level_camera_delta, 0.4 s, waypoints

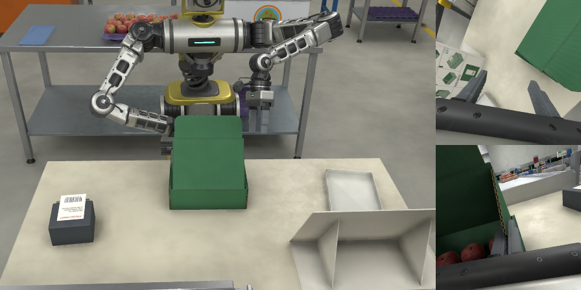R -115 951 1265, -1 2 -100, -100 5 1, 2. L 150 805 1257, -2 86 -51, -34 48 81, 74. Base. Camera 1062, 2 57 82, 100 -3 0

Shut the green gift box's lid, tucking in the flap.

R501502501502500500498 L476467493518524485505 B500500500
